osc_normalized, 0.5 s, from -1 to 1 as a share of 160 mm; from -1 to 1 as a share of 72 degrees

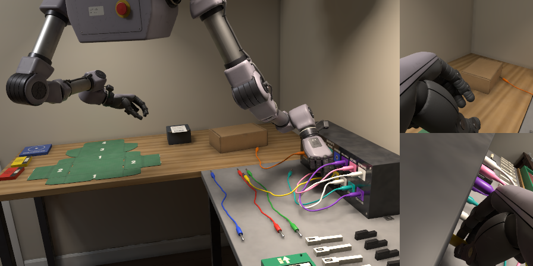R 228 -583 69, 0 -13 -99, -87 -49 6, 6, tips 15 35 124, 21 57 125, 5 55 125, -12 43 56, -28 40 51. L 258 131 253, 11 -66 -75, -97 8 -21, 22, tips 15 -28 124, 22 -65 125, 5 -66 125, -11 -40 66, -27 -38 59. Base. Camera -987 -615 596, 89 36 -29, 36 -93 -6

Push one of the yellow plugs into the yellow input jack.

[-0.001, 0.000, -0.007, 0.000, 0.000, 0.000, 0.82, -0.044, -0.236, 0.110, 0.013, 0.167, 0.076, 0.000, 0.105, 0.055, 0.000, 0.000, 0.000, 0.000, 0.000, 0.000, 0.000, 0.000, 0.000, 0.000, 0.000, 0.000, 0.53, 0.000, 0.000, 0.000, 0.000, 0.000, 0.000, 0.000, 0.000, 0.000, 0.000, 0.000, 0.000, 0.000, 0.000, 0.000, 0.000, 0.000, 0.000]
